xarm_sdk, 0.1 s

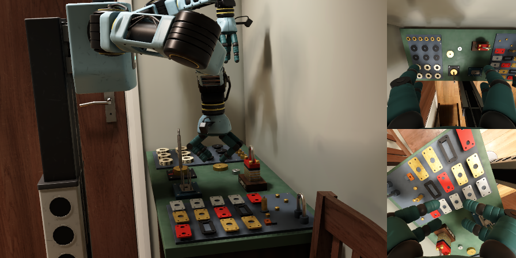R 314 -189 947, 0 0 -100, -88 48 0, 33, tips 19 -24 109, 19 24 109, -19 24 109, -19 -24 109. L 442 215 1193, 0 0 -100, 0 -100 0, 112, tips 19 66 131, 19 -66 131, -19 -66 131, -19 66 131. Base. Camera 99 -1387 1305, 13 97 -21, 99 -14 -5
right.set_servo_cartesian([314.5, -188.7, 947.5, -180.0, 0.1, -118.4])
right.set_gripper_position(248)
right.move_thumb(18.6, -24.5, 108.8)
right.move_index(18.6, 24.4, 109.2)
right.move_middle(-18.6, 24.4, 109.2)
right.move_ring(-18.6, -24.4, 109.2)
left.set_servo_cartesian([441.5, 215.2, 1192.9, 180.0, 0.1, 0.0])
left.set_gripper_position(850)
left.move_thumb(18.6, 66.1, 131.0)
left.move_index(18.6, -66.1, 131.0)
left.move_middle(-18.6, -66.1, 131.0)
left.move_ring(-18.6, 66.1, 131.0)
base.move(0.0, 0.0, 0.0)

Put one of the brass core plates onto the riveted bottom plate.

right.set_servo_cartesian([294.2, -199.8, 907.1, -180.0, 0.1, -108.9])
right.set_gripper_position(251)
right.move_thumb(18.6, -24.6, 108.9)
right.move_index(18.6, 24.7, 109.3)
right.move_middle(-18.6, 24.7, 109.3)
right.move_ring(-18.6, -24.7, 109.3)
left.set_servo_cartesian([441.4, 215.1, 1192.9, 180.0, 0.0, 0.0])
base.move(-0.3, -0.2, 0.0)
